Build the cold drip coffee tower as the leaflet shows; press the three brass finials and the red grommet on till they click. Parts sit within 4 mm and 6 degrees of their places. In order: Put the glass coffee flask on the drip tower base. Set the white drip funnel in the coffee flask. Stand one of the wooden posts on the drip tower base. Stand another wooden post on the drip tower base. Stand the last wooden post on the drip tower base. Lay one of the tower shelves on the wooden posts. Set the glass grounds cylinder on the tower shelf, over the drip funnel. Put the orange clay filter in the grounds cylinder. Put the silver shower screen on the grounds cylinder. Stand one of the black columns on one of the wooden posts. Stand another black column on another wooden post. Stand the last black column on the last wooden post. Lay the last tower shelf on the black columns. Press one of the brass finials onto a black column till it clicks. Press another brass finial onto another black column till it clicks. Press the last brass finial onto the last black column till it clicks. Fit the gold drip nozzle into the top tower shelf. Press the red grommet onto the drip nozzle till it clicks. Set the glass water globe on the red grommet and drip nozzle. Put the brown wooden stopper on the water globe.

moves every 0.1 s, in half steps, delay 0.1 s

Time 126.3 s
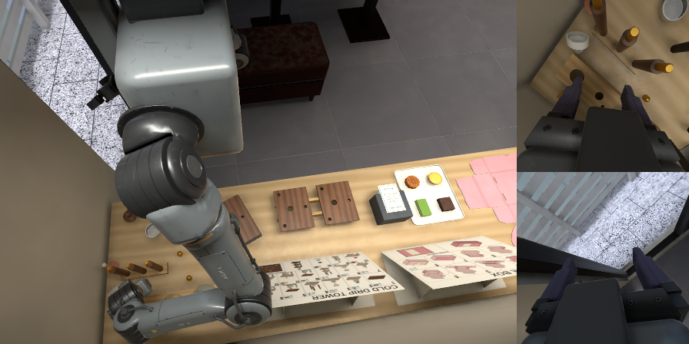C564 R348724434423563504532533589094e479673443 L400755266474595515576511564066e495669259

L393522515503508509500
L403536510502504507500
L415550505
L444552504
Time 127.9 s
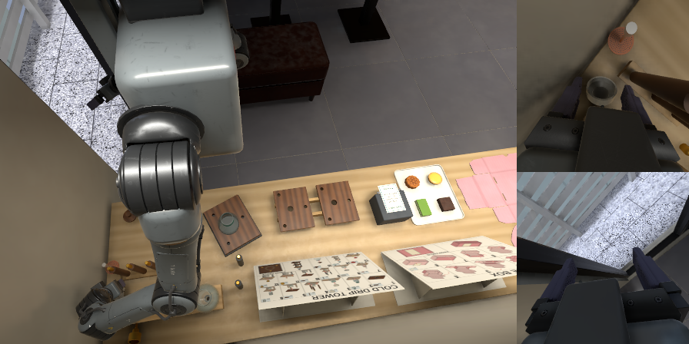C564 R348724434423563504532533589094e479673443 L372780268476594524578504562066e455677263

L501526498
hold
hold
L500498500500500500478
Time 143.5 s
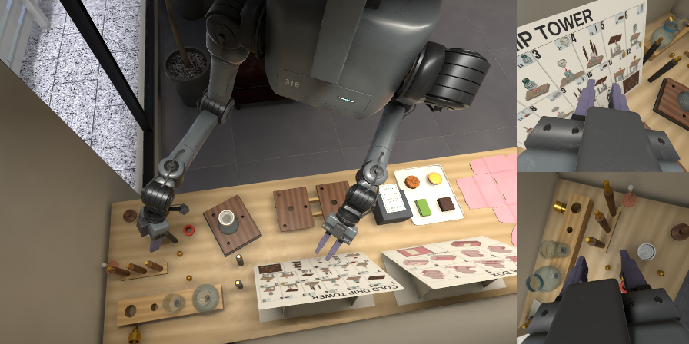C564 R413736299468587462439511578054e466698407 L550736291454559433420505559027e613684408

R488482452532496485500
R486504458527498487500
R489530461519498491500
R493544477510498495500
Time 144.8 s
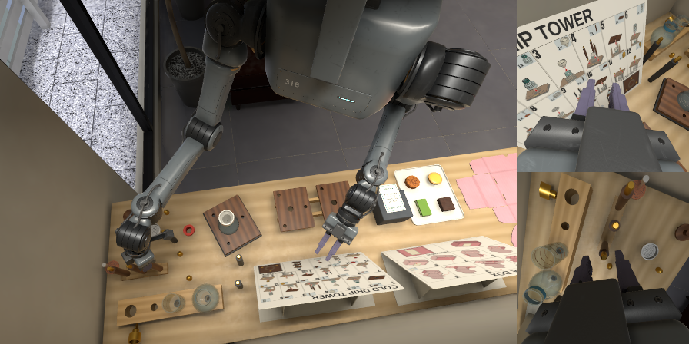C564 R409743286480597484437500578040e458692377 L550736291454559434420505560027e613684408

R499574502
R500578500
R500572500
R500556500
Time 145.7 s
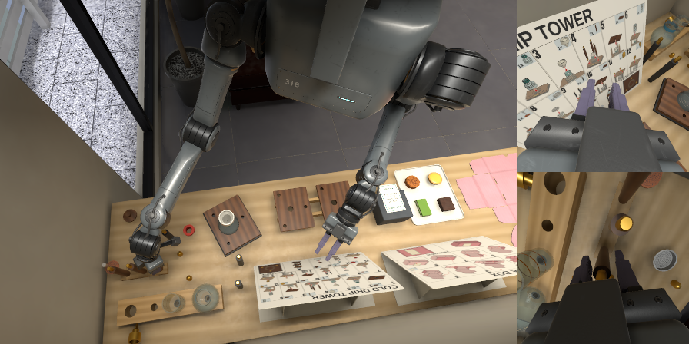C564 R409765287480597484437500578040e456690375 L550736291454559434420505560027e613684408

hold
hold
hold
hold
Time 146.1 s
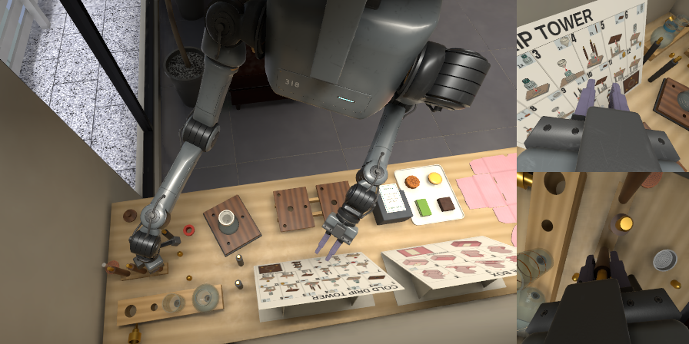C564 R409765286480597484437500578025e456690375 L550736291454559434420505560027e613684408

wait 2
R500476500
R502450501
R506432502
R515428505
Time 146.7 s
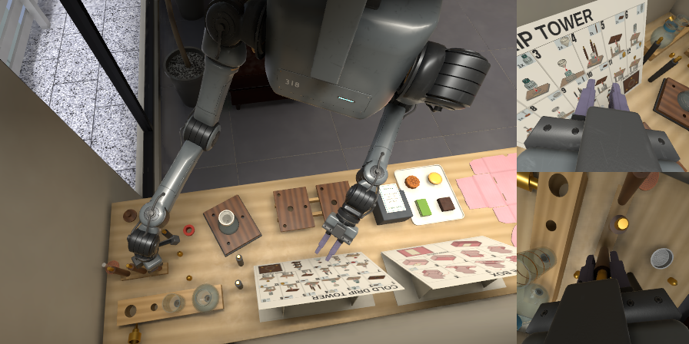C564 R409760287480597484437500578025e457691376 L550736291454559434420505560027e613684408

R541434515499496502500
R568448523497492503500
R589476532494490505500
R598500536494488505500
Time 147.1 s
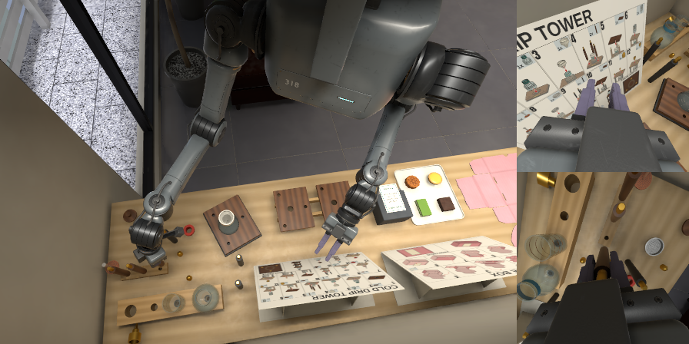C564 R417745289479596482435500576025e462695383 L550736291454559434420505560027e613685407

R600510537496488505500
R600508535496488505500
R600502537499488502500
R601496539503486497500
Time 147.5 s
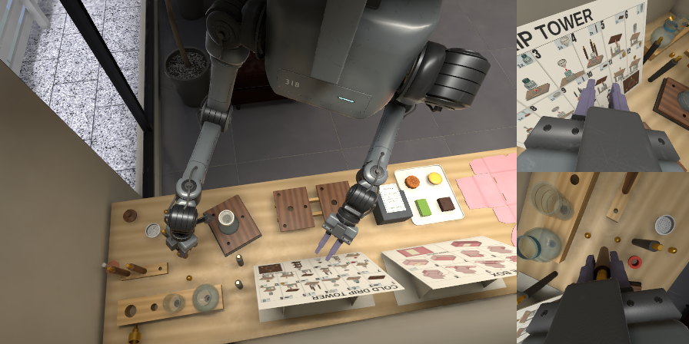C564 R439746297477594477428500570025e466698399 L550736291454559434420505560027e613685407

R601492538506486494500
R601496538509486492500
R589520532506488494500
R571544526504492495500
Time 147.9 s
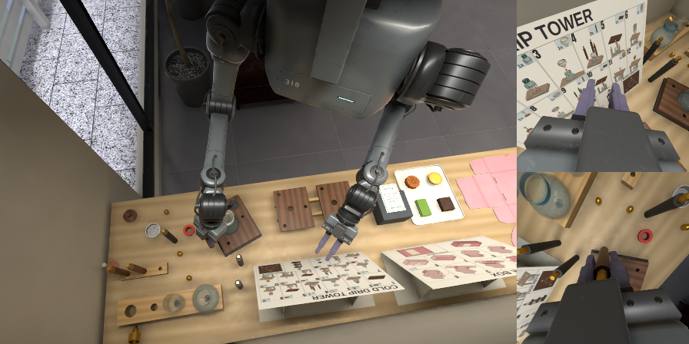C564 R461745306482596478422500562025e469699408 L550736291454559434420505560027e613684407

R543554517503496499500
R517546507
R502526501
R500508500
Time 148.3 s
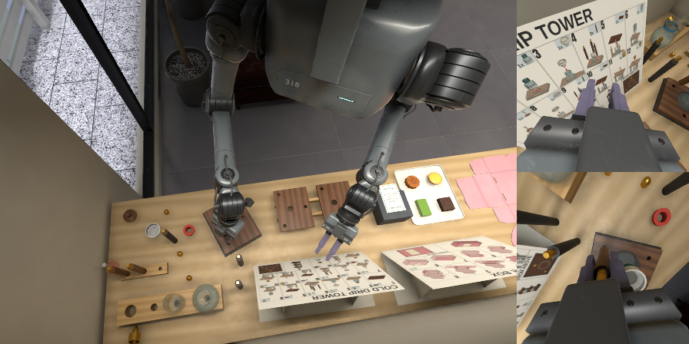C564 R472755310484597479419500559025e467699410 L550736291454559434420505560027e613684408

hold
hold
hold
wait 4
R499506497
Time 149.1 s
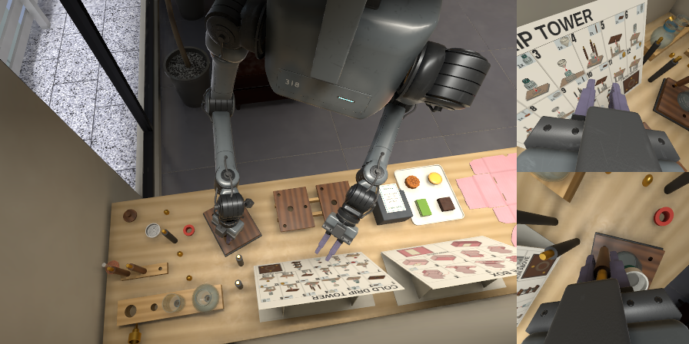C564 R472756310485597479419500559025e467699411 L550736291454559434420505560027e613684408

R498512499499500502500
R500516500
R500518500
R500522500
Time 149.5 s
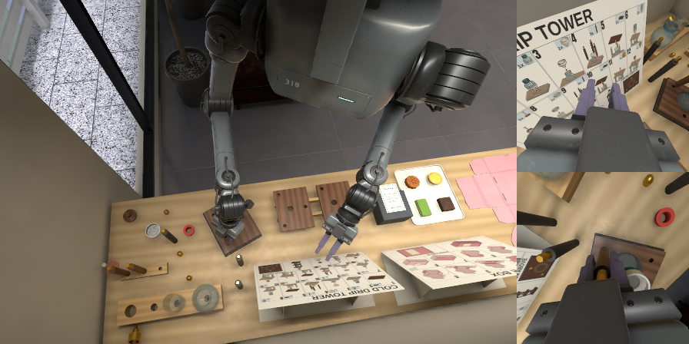C564 R471758309484596479419499559025e466698410 L550736291454559433420505560027e613684408

R500524500
R500514500
hold
hold
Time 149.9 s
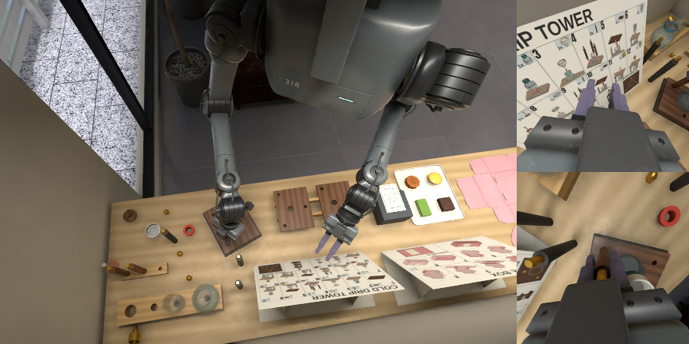C564 R472763309484596479419499559025e466698410 L550736291454559434420505560027e613684408

R499500502500500500511
hold
R500500500
hold
hold
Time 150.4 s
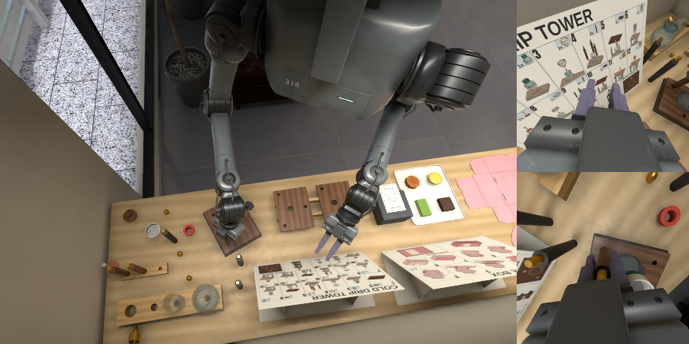C564 R472763309484596479419499559027e466698410 L550736291454559434420505560027e613684408

hold
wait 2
R500476500
R500452500
R500442500
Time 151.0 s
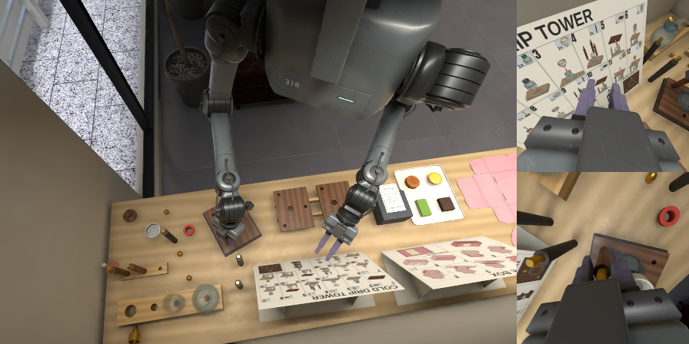C564 R472761309484596479419499559036e466698410 L550736291454559434420505560027e613684408

R500442500
R500442500
R498442499
R494434498
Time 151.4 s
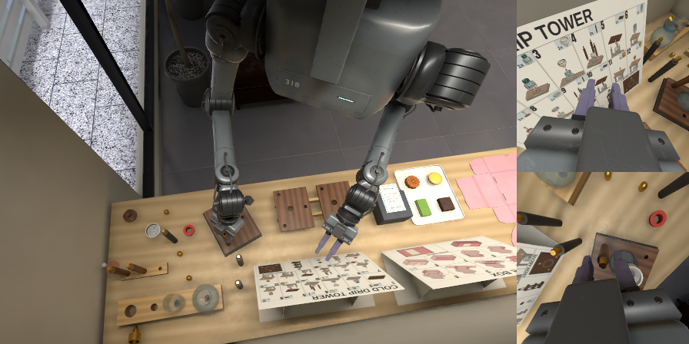C564 R472748309484596479419499559036e468699411 L550736291454559434420505560027e613684407

R485428493e523506486
R457432483497500501500e528506477
R427446473497500503504
R405472469497500503500
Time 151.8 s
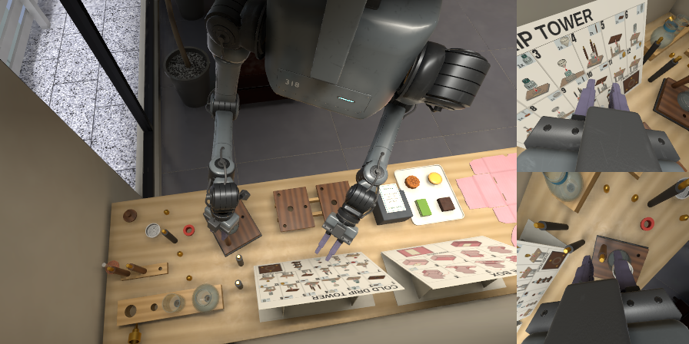C564 R467733308484596478419500559036e472700408 L550736291454559434420505560027e613685408

R398496464495500503500
R396508464494500505500
R396512464494500505500
R394508465
